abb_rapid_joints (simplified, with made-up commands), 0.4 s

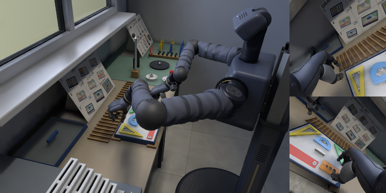R joints 87 19 -99 121 44 -82 92, 440 34 81, 1 1 -100, 96 27 1, 28, tips 15 17 124, 15 77 126, 6 43 74, -10 40 66, -21 39 59. L joints 108 61 -118 121 53 -70 88, 520 280 111, 0 0 -100, -95 -32 0, 13, tips 15 -28 125, 15 -68 127, 6 -43 77, -10 -40 66, -21 -39 60. Torso joints 555. Base. Camera -28 1054 816, 40 -75 -52, -87 -49 3
T_ROB_R: MoveAbsJ [86.5,19.2,-98.6,120.7,44.1,-82.5,91.8], v10, fine, tool0;
T_ROB_R: g_MoveTo 28.0;
T_ROB_R: Set_thumb [15.1,17.1,124.3];
T_ROB_R: Set_index [14.6,76.7,125.6];
T_ROB_R: Set_middle [6.2,43.4,73.9];
T_ROB_R: Set_ring [-9.9,40.4,65.9];
T_ROB_R: Set_little [-21.5,39.4,59.5];
T_ROB_L: MoveAbsJ [108.4,60.9,-117.6,121.2,53.4,-70.5,88.3], v10, fine, tool0;
T_ROB_L: g_MoveTo 12.8;
T_ROB_L: Set_thumb [14.9,-27.6,125.3];
T_ROB_L: Set_index [15.0,-68.2,126.6];
T_ROB_L: Set_middle [6.1,-42.7,76.9];
T_ROB_L: Set_ring [-10.3,-40.3,65.8];
T_ROB_L: Set_little [-21.4,-39.2,59.6];
Set_torso [555.0];
Set_base [0.0,0.0,0.0];

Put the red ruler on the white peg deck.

T_ROB_R: g_MoveTo 27.8;
T_ROB_R: Set_thumb [15.0,17.3,124.3];
T_ROB_R: Set_middle [6.2,43.5,74.1];
T_ROB_R: Set_ring [-9.9,40.4,66.1];
T_ROB_R: Set_little [-21.0,39.3,59.8];
T_ROB_L: g_MoveTo 96.0;
T_ROB_L: Set_thumb [14.8,11.6,123.4];
T_ROB_L: Set_index [21.9,-105.0,125.0];
T_ROB_L: Set_middle [6.1,-102.6,125.3];
T_ROB_L: Set_ring [-10.4,-40.4,65.6];
T_ROB_L: Set_little [-21.0,-39.1,59.3];
